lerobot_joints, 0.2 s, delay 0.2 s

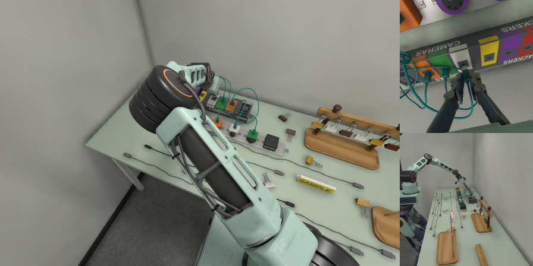R joints -70 66 -51 82 46 23 14, 645 364 113, 60 -1 -80, 1 100 0, 14. Torso joints 359. Base. Camera -13 163 725, 53 22 -82, 38 -92 0
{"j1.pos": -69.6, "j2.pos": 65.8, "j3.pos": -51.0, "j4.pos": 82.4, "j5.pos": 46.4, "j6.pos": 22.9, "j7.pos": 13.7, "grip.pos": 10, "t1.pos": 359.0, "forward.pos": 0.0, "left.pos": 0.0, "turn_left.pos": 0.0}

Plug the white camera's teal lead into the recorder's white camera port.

{"j1.pos": -69.7, "j2.pos": 67.1, "j3.pos": -51.0, "j4.pos": 82.4, "j5.pos": 46.7, "j6.pos": 21.5, "j7.pos": 14.4, "grip.pos": 0, "t1.pos": 359.0, "forward.pos": 0.0, "left.pos": 0.2, "turn_left.pos": 0.0}
